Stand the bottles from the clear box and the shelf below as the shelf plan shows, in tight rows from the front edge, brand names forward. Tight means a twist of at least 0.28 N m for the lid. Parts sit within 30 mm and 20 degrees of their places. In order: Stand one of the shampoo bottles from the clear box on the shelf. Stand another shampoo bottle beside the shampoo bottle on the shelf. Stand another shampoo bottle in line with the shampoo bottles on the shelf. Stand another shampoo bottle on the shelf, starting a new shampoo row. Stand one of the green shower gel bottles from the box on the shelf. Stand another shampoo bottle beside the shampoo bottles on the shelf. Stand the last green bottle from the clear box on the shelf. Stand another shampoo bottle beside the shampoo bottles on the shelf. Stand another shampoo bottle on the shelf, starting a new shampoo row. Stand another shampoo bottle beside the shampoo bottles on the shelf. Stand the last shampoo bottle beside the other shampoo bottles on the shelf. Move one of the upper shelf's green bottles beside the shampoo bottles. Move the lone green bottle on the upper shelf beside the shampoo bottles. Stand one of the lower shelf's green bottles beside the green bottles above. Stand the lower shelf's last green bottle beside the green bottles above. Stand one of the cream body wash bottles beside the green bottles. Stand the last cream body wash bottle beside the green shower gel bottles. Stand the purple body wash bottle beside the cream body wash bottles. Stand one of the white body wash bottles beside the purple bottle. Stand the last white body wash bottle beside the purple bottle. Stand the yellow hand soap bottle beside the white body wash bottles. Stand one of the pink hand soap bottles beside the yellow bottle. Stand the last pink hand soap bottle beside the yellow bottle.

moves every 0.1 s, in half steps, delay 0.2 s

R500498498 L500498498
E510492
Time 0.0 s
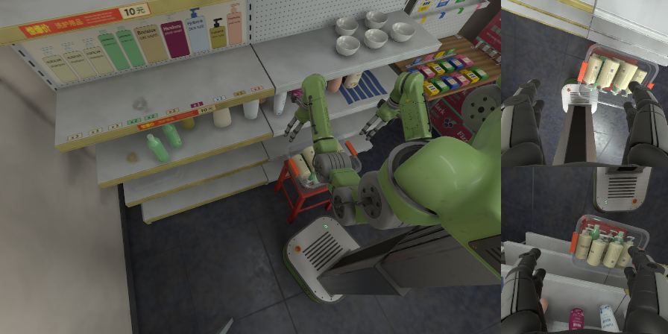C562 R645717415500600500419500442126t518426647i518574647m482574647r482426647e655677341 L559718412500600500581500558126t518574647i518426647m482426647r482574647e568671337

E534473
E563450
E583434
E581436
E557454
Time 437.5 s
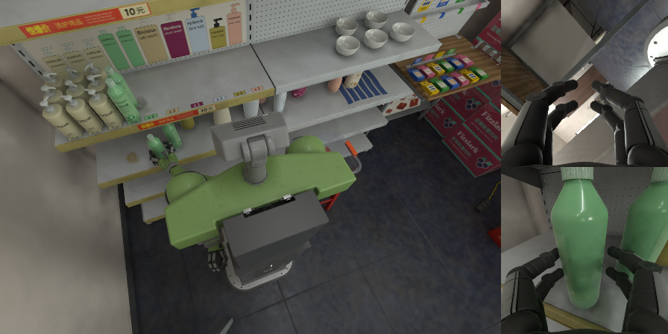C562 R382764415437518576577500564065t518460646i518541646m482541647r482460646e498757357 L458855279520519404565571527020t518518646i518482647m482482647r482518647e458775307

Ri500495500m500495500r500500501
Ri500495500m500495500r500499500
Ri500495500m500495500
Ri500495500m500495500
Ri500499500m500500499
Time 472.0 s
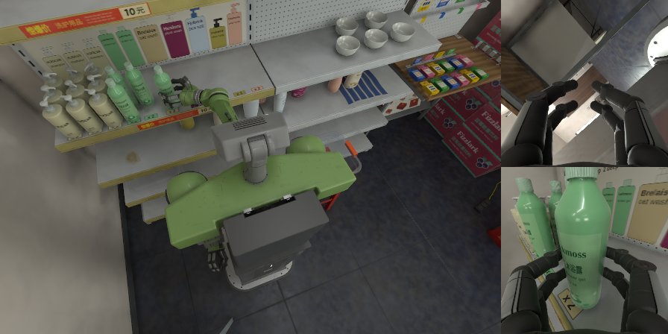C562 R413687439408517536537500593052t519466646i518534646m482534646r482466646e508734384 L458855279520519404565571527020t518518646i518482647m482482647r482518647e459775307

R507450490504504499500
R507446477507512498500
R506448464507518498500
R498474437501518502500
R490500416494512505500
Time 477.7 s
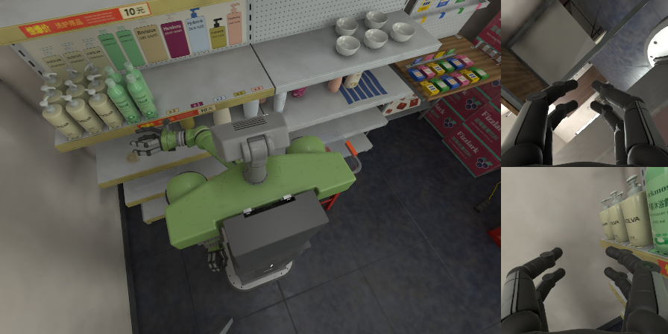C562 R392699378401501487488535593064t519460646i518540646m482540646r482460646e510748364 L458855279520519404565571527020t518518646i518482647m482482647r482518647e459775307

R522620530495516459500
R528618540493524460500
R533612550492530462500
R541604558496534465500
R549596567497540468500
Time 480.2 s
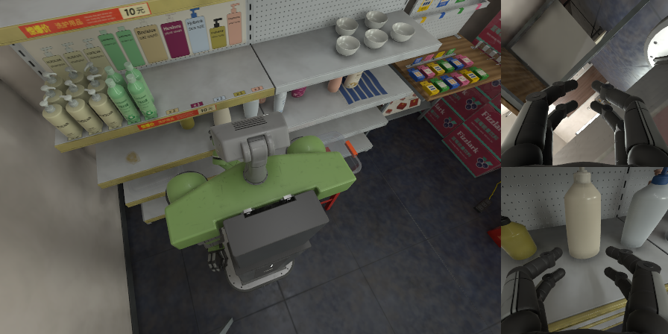C562 R463760444492537592600500509064t519460646i518540646m482540646r482460646e534762356 L458855279520519404565571527020t518518646i518482647m482482647r482518647e459775307

Rt500485500i500516500m500516500r500484500
Rt500483500i500517500m500517500r500482500
Rt500485500i500515500m500515500r500485500
hold
hold
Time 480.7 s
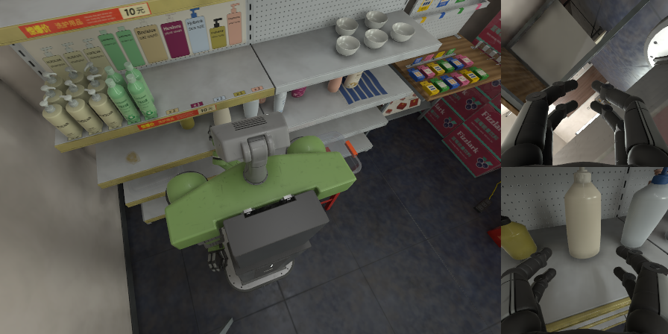C562 R463760444492537592600500509106t519438647i518561647m482561647r482439647e534762356 L458855279520519404565571527020t518518646i518482647m482482647r482518647e458775307

hold
Ri500501500
hold
R500500513
R497502537
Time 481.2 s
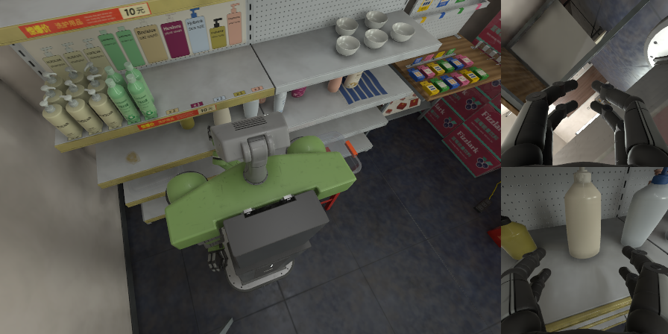C562 R463760444492537592600500509115t519434646i518565647m482565647r482435647e534762356 L458855279520519404565571527020t518518646i518482647m482482647r482518647e458775307

R494504561
R493506573
R493506579500500500500
R494506577
R495504572
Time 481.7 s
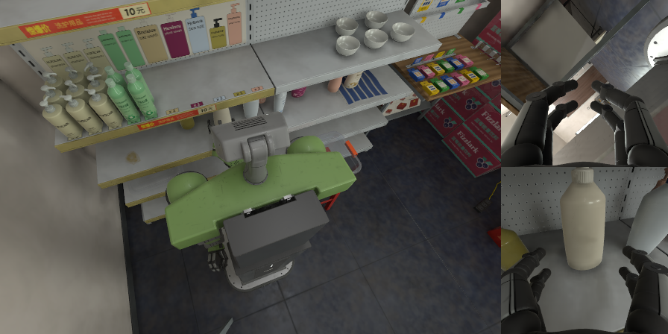C562 R461761459492537592600500508115t519434646i518565647m482565647r482435647e528761362 L458855279520519404565571527020t518518646i518482647m482482647r482518647e458775307

R496502562
R498502548
R499502533
R498500520
R500500508
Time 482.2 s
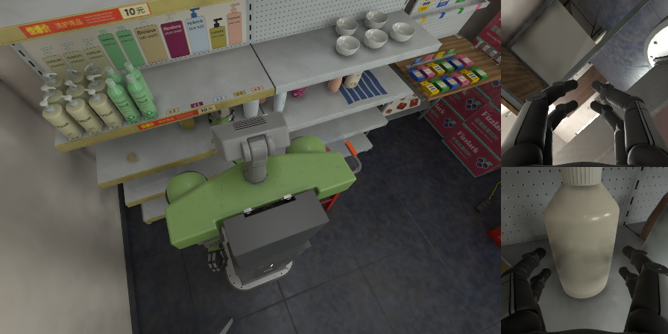C562 R460763474492537592600500508115t519434646i518565647m482565647r482435647e523758369 L458855279520519404565571527020t518518646i518482647m482482647r482518647e458775307

hold
hold
hold
Rt500506500i500495500m500495500r500505500e495508503
hold
Ri500495500m500495500r500505500
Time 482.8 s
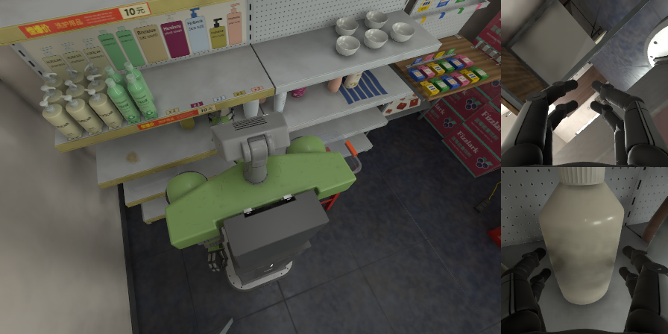C562 R460763476492537592600500508115t519434646i518565647m482565647r482435647e523759370 L458855279520519404565571527020t518518646i518482647m482482647r482518647e458775307

Rt500502500i500495500m500495500r500505500
Rt500502500i500495500m500495500r500505500
Rt500502500i500495500m500495500r500505500
Rt500503500i500495500m500495500r500505500
Rt500503500i500495500m500495500r500505500
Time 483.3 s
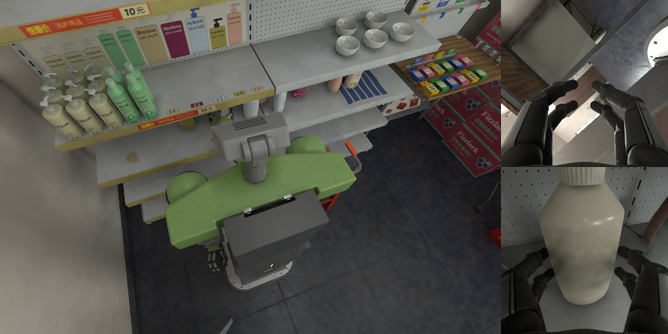C562 R460763476492537592600500508098t519442646i518556647m482556647r482444647e523759370 L458855279520519404565571527020t518518646i518482647m482482647r482518647e458775307

Rt500504500i500495500m500495500r500505500
Rt500504500i500495500m500499500r500500501
Rt500504500i500499500r500499500
Rt500504500
Rt500504500
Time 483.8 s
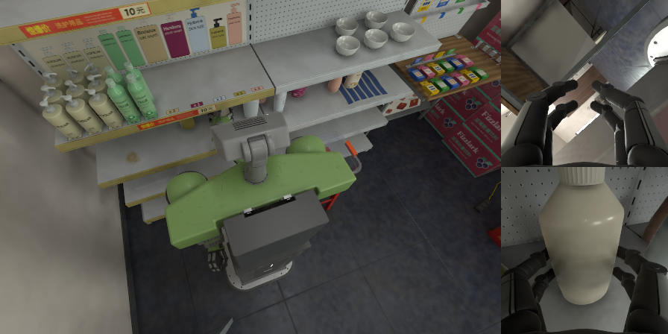C562 R460763476492537592600500508088t519447646i518552646m482553646r482445647e523759370 L458855279520519404565571527020t518518646i518482647m482482647r482518647e458775307

hold
Rt500503500
Rt500509500i500482500m500482500r500518500
Rt500521499i500464496m500464496r500536497
Rt500531495i500451489m500451490r500549491
Ri500453489
hold
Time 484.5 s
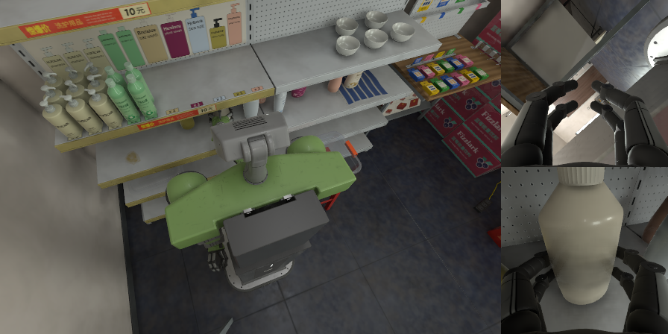C562 R460763476492537592600500508081t519453647i518549647m482550647r482448646e523759370 L458855279520519404565571527020t518518646i518482647m482482647r482518647e458775307

hold
Ri500453489
hold
R503494497
R503484497
R510478480
R520470447
R528476419502502501500
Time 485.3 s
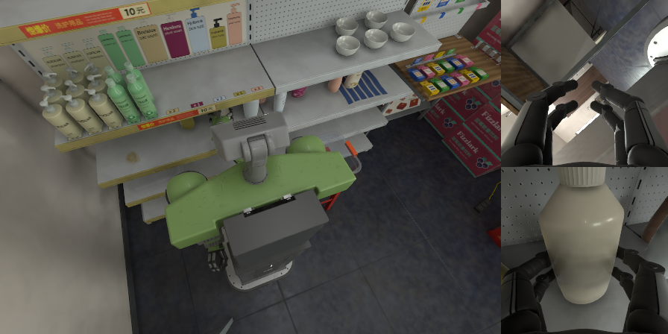C562 R461762475492538592600500508080t519453646i518549647m482550647r482448647e523759370 L458855279520519404565571527020t518518646i518482647m482482647r482518647e459775307

R532478405
R535486404
R535490404
R535494404
R535490402
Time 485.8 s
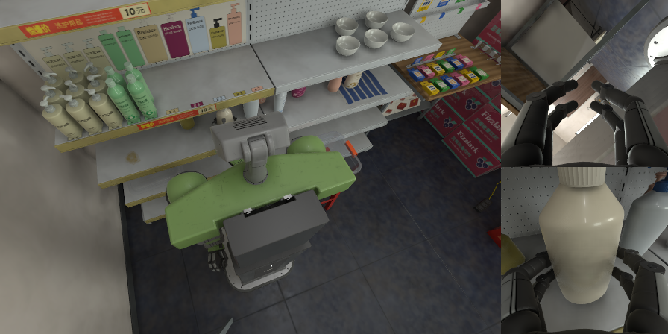C562 R469759451493538592600500508080t519453646i518549647m482550647r482448647e536762357 L458855279520519404565571527020t518518646i518482647m482482647r482518647e459775307

R527488408500494500500
R512486418498484499500
R488482436494470498500
R461478455490454497500
R444474463487444496500
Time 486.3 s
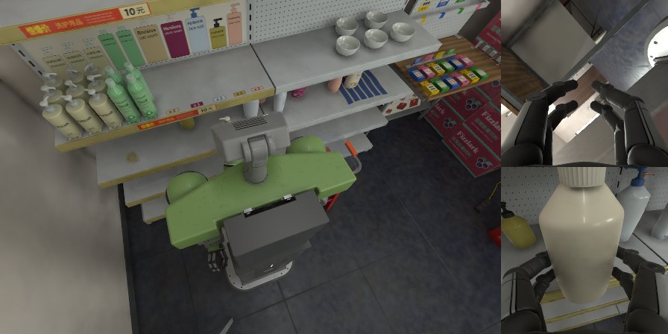C562 R473757430482540590598499519080t519453646i518549647m482550647r482448647e550763349 L459855279520519404565571527020t518518646i518482647m482482647r482518647e458775307

R439472459484442497500
R440468451483442501500
R441462447482444503500
R443452446486444506500e476490510
R446444444488444507500
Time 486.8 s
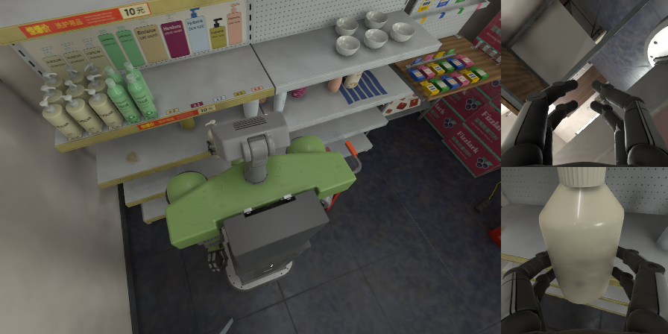C562 R457752418444552564577504564080t519453646i518549647m482550647r482448647e551759348 L458855279520519404565571527020t518518646i518482647m482482647r482518647e458775307

R450432443493442508500
R454422445497442510500
R459408448502442513500
R464396454506442514500
R470384466512444516500
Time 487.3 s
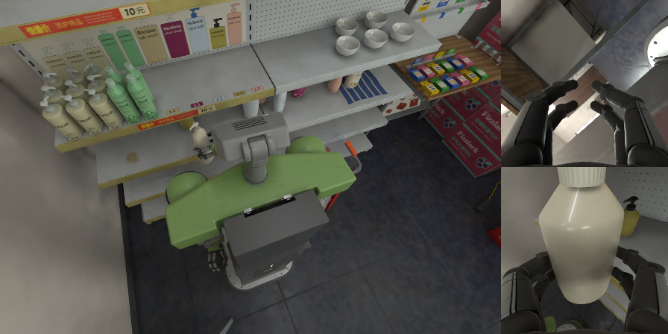C562 R443736403417550526536511593080t519453646i518549647m482550647r482448647e542755353 L458855279520519404565571527020t518518646i518482647m482482647r482518647e459775307

R477372479516446517500e439454563
R483364495518452518500e438444575
R488362513516460515500
R490368533512470514500e443426587
R492380548509478511500e448428589
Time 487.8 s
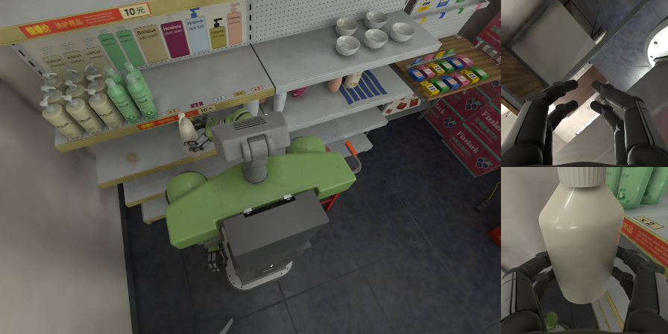C562 R436704399408538491491500600080t519453646i518549647m482550647r482448647e528741370 L458855279519519404565571527020t518518646i518482647m482482647r482518647e458775307

R492396560506486508500e459426582
R492406571502492507500 Le502504494
R493420581499498504500
R492436591498502501500
R492454604496506499500
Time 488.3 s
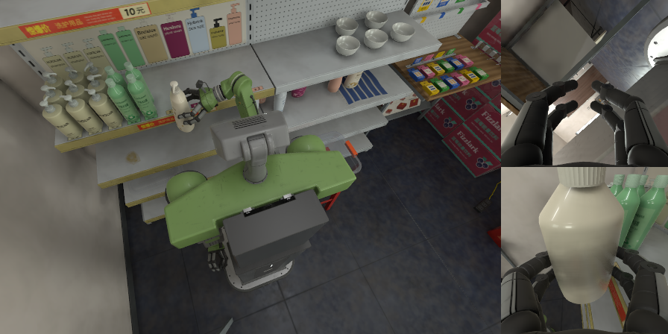C562 R433679415408533480478496597080t519453646i518549647m482550647r482448647e517721391 L458855279520519404565571527020t518518646i518482647m482482647r482518647e459775307

R494476619497508497500
R497496616497508495500
R501512601497508495500
R503514568499506496500
R504504528
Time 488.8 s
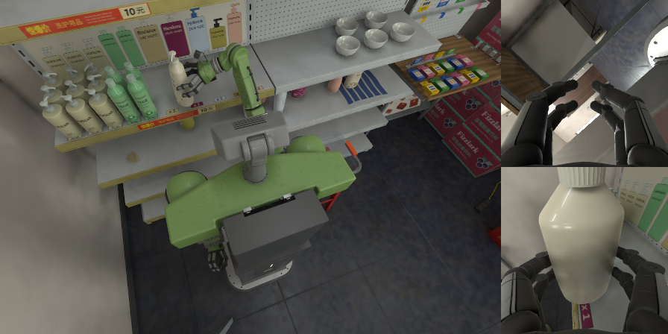C562 R432675444409536483482500598080t519453646i518549647m482550647r482448647e516706406 L458855279520519404565571527020t518518646i518482647m482482647r482518647e459775306

R501496502
hold
hold
hold
R499504510
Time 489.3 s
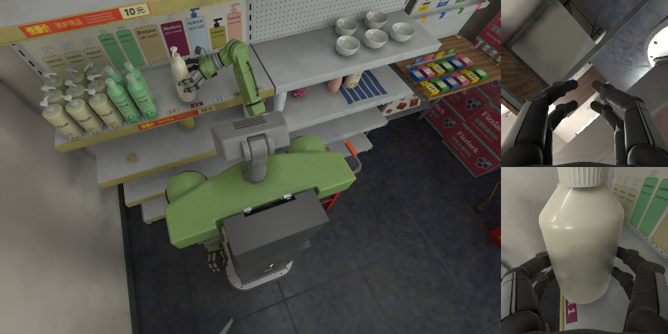C562 R432677448409538484483500599080t519453646i518549647m482550647r482448647e516705408 L458855279520519404565571527020t518518646i518482647m482482647r482518647e459775306

R493512523
R489520536502500501500
R486520542
R486518540
R490512535502502501500
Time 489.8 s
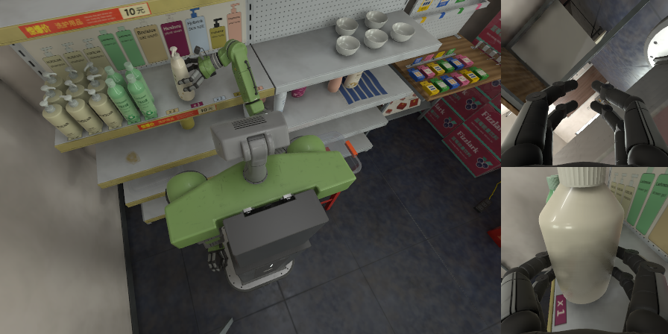C562 R429681455409538484483500599080t519453646i518549647m482550647r482448647e515704411 L458855279520519404565571527020t518518646i518482647m482482647r482518647e459775306

R493506525
R497504518
R500504508
R502506501500500500500
R503500497
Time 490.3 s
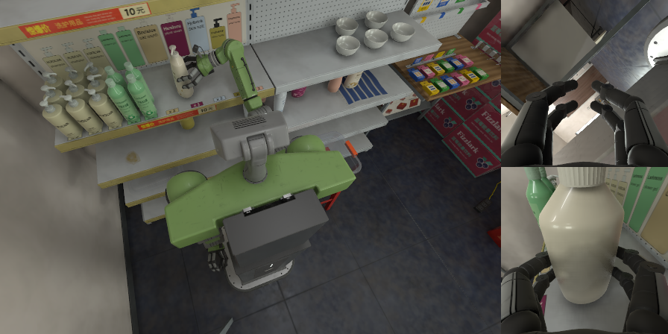C562 R426685462409538485483499599080t519453646i518549647m482550647r482448647e514702414 L458855279520519404565571527020t518518646i518482647m482482647r482518647e459775306

hold
hold
R502496499
hold
hold
hold
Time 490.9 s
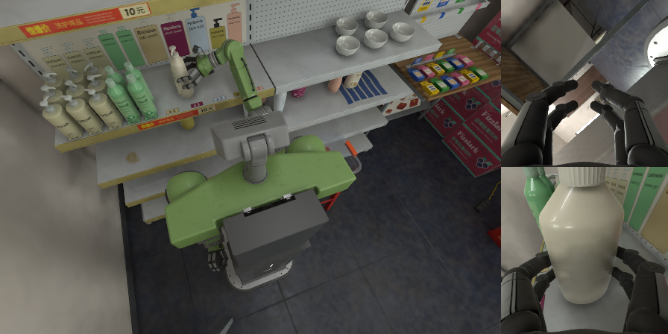C562 R426685462409538485483499599080t519453646i518549647m482550647r482448647e514702414 L458855279520519404565571527020t518518646i518482647m482482647r482518647e459775306

R503498497t499525497i500459492m500459493r500541494
Rt500511500i500482500m500482500r500517500
Rt500499500i500500501m500501500r500500501
Ri500501500r500499500
Rt500498500i500501500m500501500r500498500
Rt500498500i500501500m500501500r500498500
Rt500495500i500503500m500503500r500496500
Rt500489500i500510499m500509500r500491500
